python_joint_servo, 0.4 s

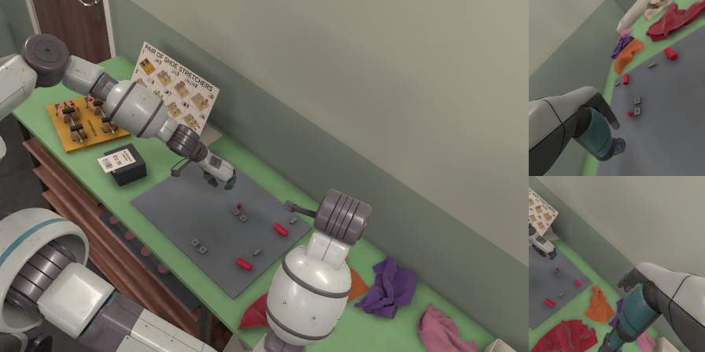R joints 31 67 47 108 75 -111 1, 465 -672 458, 0 0 -100, 100 0 0, 119, tips 21 -14 152, 30 130 154, 6 130 155. L joints 121 6 -121 87 -113 25 -157, 739 -244 98, 28 4 -96, -27 96 -4, 10, tips 22 -36 153, 23 -79 154, 8 -54 93. Torso joints 482. Base. Camera -177 -718 1303, 64 22 -74, 45 -88 13
right.servo_j([0.534, 1.174, 0.826, 1.881, 1.308, -1.932, 0.010])
right.gripper.move(0.119)
right.move_thumb(0.021, -0.014, 0.152)
right.move_index(0.030, 0.130, 0.154)
right.move_middle(0.006, 0.130, 0.155)
left.servo_j([2.115, 0.109, -2.109, 1.523, -1.980, 0.433, -2.738])
left.gripper.move(0.010)
left.move_thumb(0.022, -0.036, 0.153)
left.move_index(0.023, -0.079, 0.154)
left.move_middle(0.008, -0.054, 0.093)
torso.move(0.482)
base.move(0.000, 0.000, 0.000)

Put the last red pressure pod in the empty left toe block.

right.servo_j([0.536, 1.175, 0.825, 1.882, 1.311, -1.932, 0.014])
left.servo_j([2.072, -0.033, -2.124, 1.368, -1.908, 0.372, -2.892])
